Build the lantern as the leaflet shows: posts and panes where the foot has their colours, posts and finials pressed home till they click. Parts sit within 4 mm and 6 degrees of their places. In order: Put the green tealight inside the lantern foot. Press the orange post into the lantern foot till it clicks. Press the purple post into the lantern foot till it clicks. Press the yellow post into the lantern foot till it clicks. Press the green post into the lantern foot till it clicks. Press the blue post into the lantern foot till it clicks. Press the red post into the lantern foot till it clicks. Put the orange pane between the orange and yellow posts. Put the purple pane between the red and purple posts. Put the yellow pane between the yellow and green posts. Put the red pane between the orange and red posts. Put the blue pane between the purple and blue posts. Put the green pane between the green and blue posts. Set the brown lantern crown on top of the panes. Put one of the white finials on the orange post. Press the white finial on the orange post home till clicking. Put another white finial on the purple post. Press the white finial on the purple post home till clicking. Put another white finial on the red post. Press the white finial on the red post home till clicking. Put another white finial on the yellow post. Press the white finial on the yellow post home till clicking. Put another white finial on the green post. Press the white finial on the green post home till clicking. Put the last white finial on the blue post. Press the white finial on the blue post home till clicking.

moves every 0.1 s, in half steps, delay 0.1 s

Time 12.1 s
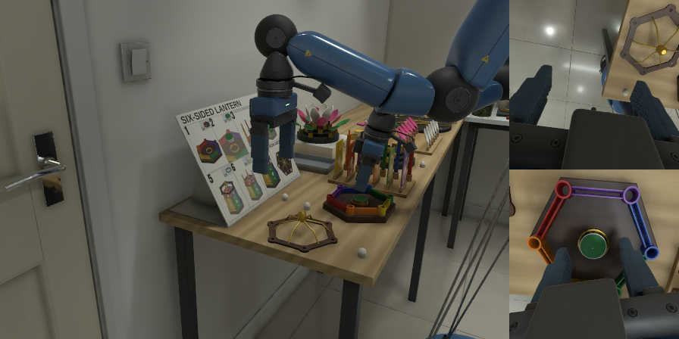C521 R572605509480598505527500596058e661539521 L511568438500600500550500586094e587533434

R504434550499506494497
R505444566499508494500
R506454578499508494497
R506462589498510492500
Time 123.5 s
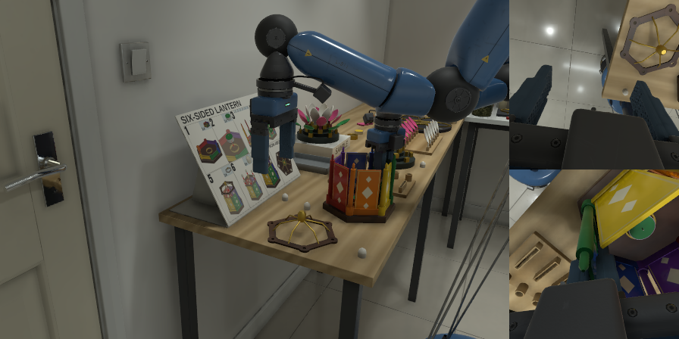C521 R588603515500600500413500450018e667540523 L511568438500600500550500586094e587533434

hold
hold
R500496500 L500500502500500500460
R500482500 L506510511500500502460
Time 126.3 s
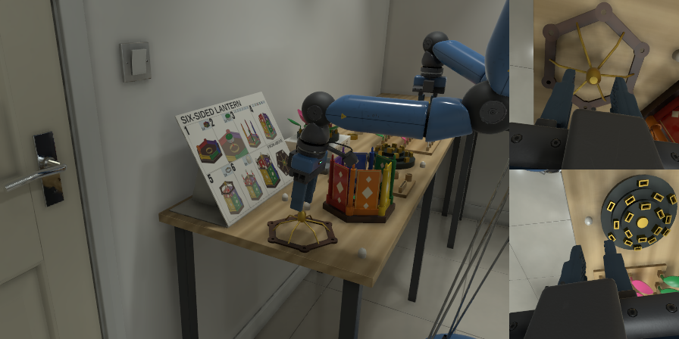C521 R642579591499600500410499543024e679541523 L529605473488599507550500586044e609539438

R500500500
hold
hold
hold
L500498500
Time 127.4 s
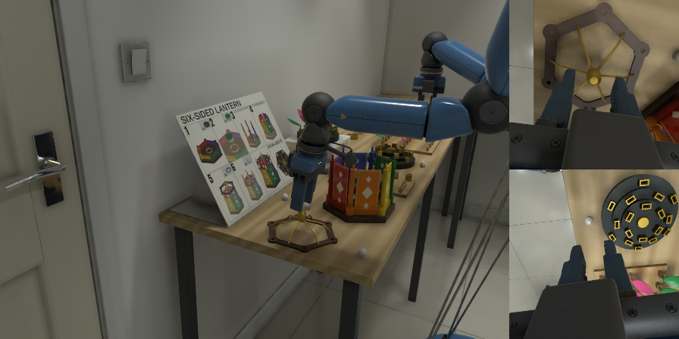C521 R642579591500600499410500543024e679541523 L529606473488599507550500586044e609539438

L500532500
L500518500
hold
hold
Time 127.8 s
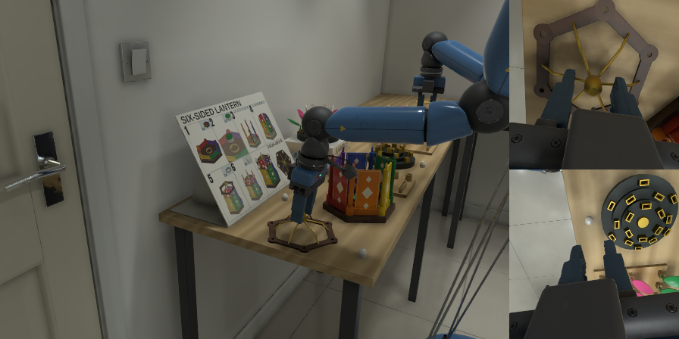C521 R641579591500600499410500543024e679541523 L529613474488599507550500586044e608539438

L500500500500500500460
L500500500500500500460
L500500500500500500460
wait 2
L500498500500500500466
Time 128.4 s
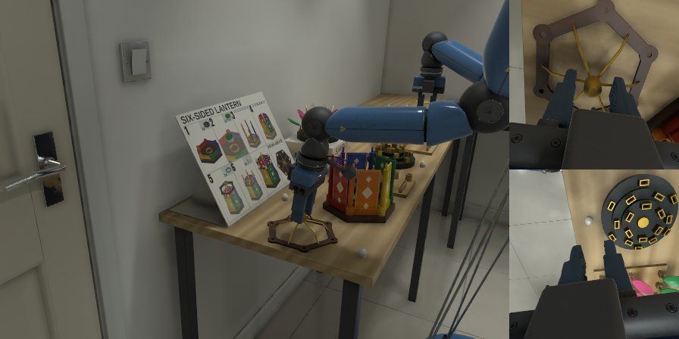C521 R642579591500600499410500543024e679541523 L529613474488599507550500586034e608539438

hold
hold
hold
hold
L500484500
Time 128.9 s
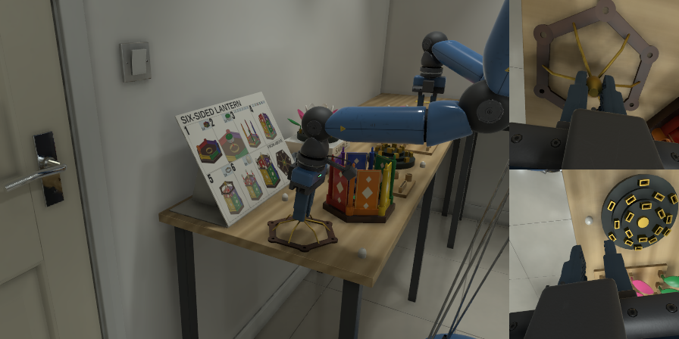C521 R642579591500600499410500543024e679541523 L529613474488599507550500586019e608539438

L500464500500502500500
L502436500500508500500
L502414500500514500500
L502402500500516500500
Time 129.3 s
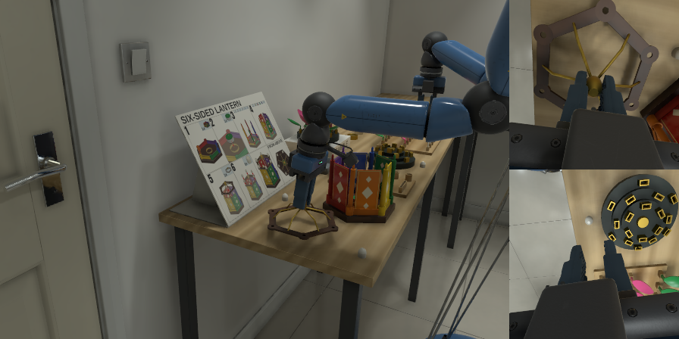C521 R641579591500600499410500543024e679541523 L529600474488599508555500583019e610539437

L502402502500516498500
L510408508500516498500
L520416516500516500500
L532426526500516500500
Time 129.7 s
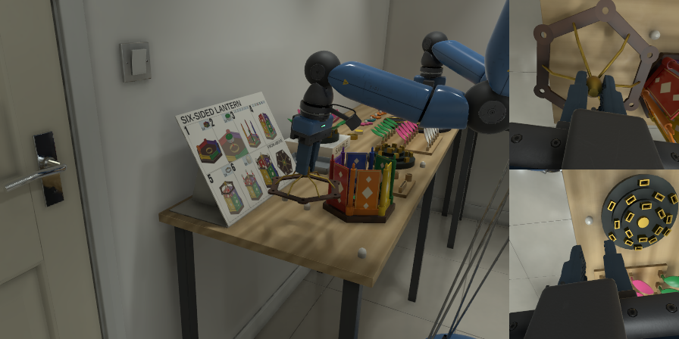C521 R641579591500600499410500543024e679541523 L531582475489599509564500577019e609539438

L544440536500516498500
L558454545500516498500
L568464554500516500500
L575476560500516500500
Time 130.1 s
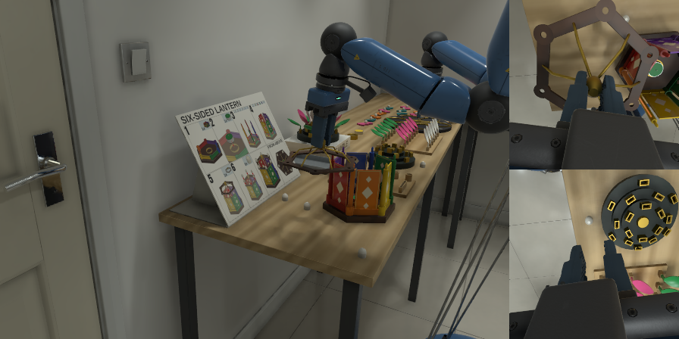C521 R642579591500600499410500543024e679541523 L544569485490599510574500568019e612540439

L580486563500518500500
L583494565500518500500
L581500565502518498500
L576510562502516498500
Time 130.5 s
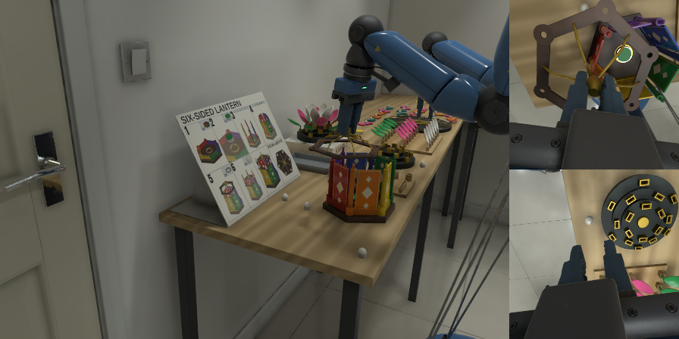C521 R642579591500600499410500543024e679541523 L559567497491599511581501559019e616540439

L568518554502516500500
L546522538502512500500
L524522520500506498500
L509516506
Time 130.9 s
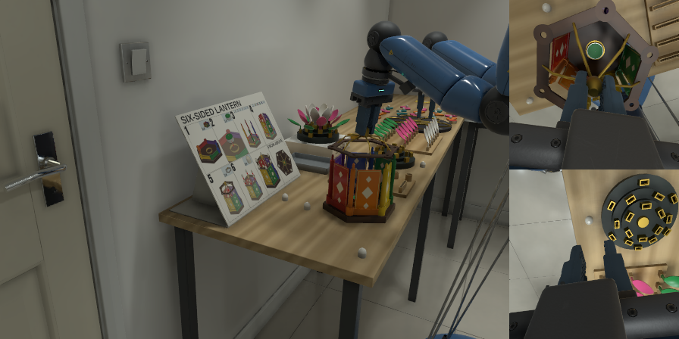C521 R642579591500600499410500543024e679541523 L572571507493599512587500550019e619540439

L502506502502502500500
hold
hold
L496504503
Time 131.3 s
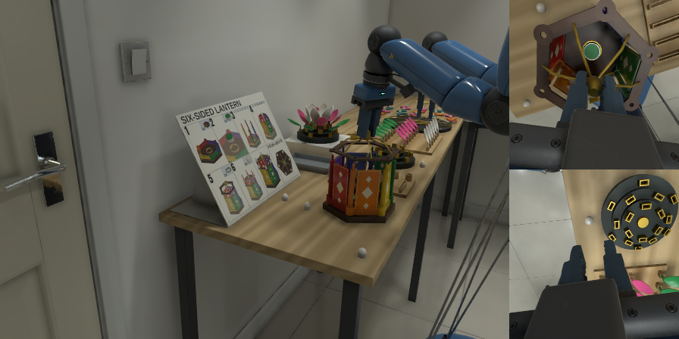C521 R641579591500600499410500543024e679541523 L572572508493599513587500549019e619540438

L497508505
L499512504
L498514502
L500516500
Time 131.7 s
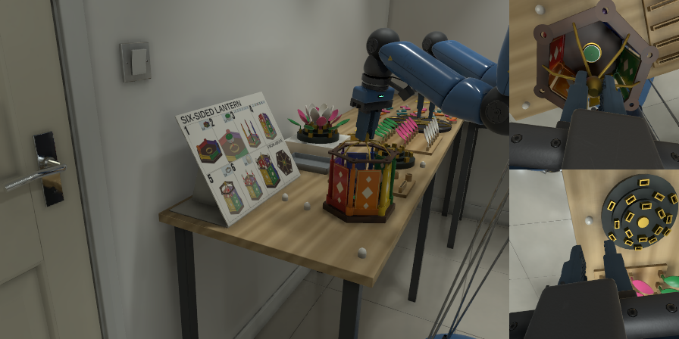C521 R642579591500600499410500543024e679541523 L572575509493599512587500549019e619540438

L500516498
L500516500
L500514500
L500508500
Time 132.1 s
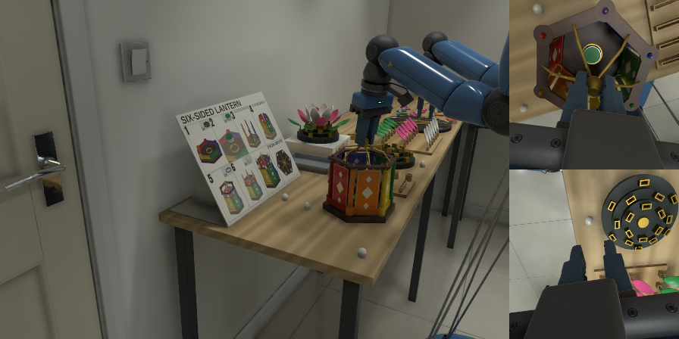C521 R642579591500600499410500543024e679541523 L572578508493599512587500549019e619540438

hold
hold
L500500502498500500526
hold
hold
